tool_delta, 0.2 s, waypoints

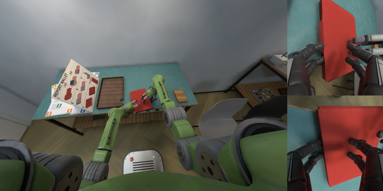R 35 751 471, -30 95 -9, -91 -31 -28, 59, tips 18 -38 147, 18 37 146, -18 37 146, -18 -37 147. L -77 732 415, 41 64 65, 76 -64 15, 49, tips 18 33 147, 18 -32 146, -18 -33 146, -18 33 147. Base. Head -5 55. Camera 780, 0 82 57, 100 0 0

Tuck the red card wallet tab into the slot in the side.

R501499501499500500499t500501500i500500501m500500500r500500500 L506500504500486488499t500499500i500500500m500505499r500500500 B500500500 E500500
